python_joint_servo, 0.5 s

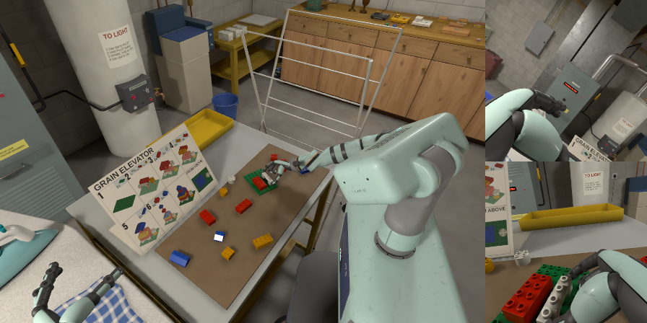R joints -40 68 8 107 5 1 124, 337 -498 36, 54 56 -63, 72 -70 1, 41, tips 13 2 105, 13 73 105, 5 37 53. L joints 53 85 -16 112 111 -37 97, 508 206 496, 17 -98 -13, -98 -18 3, 81, tips 13 10 103, 18 -89 104, 3 -89 105. Torso joints 263. Base. Camera 228 335 893, 19 -71 -68, -97 -24 -1
right.servo_j([-0.696, 1.188, 0.145, 1.866, 0.091, 0.009, 2.168])
right.gripper.move(0.041)
right.move_thumb(0.013, 0.002, 0.105)
right.move_index(0.013, 0.073, 0.105)
right.move_middle(0.005, 0.037, 0.053)
left.servo_j([0.918, 1.485, -0.283, 1.960, 1.945, -0.642, 1.687])
left.gripper.move(0.081)
left.move_thumb(0.013, 0.010, 0.103)
left.move_index(0.018, -0.089, 0.104)
left.move_middle(0.003, -0.089, 0.105)
torso.move(0.263)
base.move(0.000, 0.000, 0.000)

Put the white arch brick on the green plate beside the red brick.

right.servo_j([-0.679, 1.177, 0.127, 1.850, 0.085, 0.016, 2.158])
right.gripper.move(0.026)
right.move_thumb(0.013, 0.016, 0.105)
right.move_index(0.013, 0.059, 0.105)
right.move_middle(0.005, 0.037, 0.054)
left.servo_j([0.921, 1.483, -0.285, 1.958, 1.943, -0.642, 1.688])
